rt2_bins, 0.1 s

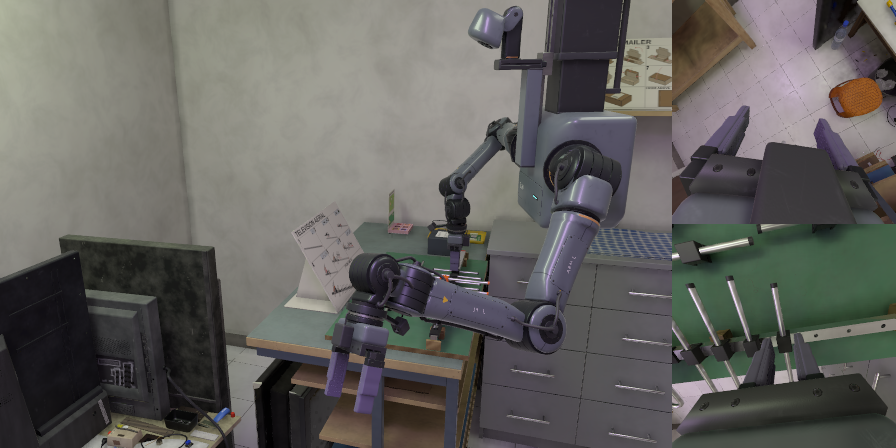R 210 -413 85, 0 0 -100, -22 -97 0, 29. L 525 622 243, 21 42 -88, 53 -81 -26, 94. Base. Camera 473 1399 769, 8 -96 -28, -100 -8 -2

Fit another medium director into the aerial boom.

0 138 120 129 128 128 162 176 128 128 128 128 128 128 0 128 128 128
